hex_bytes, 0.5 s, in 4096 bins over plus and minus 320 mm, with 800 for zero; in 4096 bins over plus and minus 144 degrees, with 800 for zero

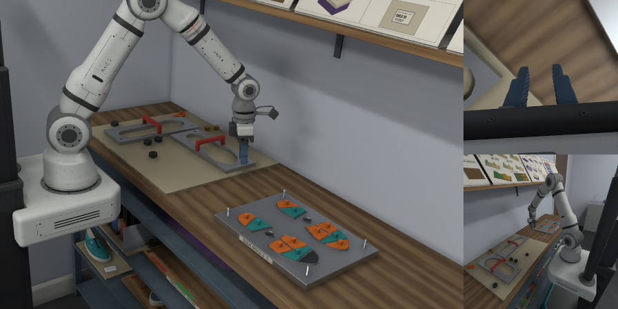R 92 655 1446, 7 100 0, 8 -1 -100, 28. Base. Camera 763, 4 41 91, 100 -9 0

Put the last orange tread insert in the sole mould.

6EF4AF7EE7FE826803BDF800800800
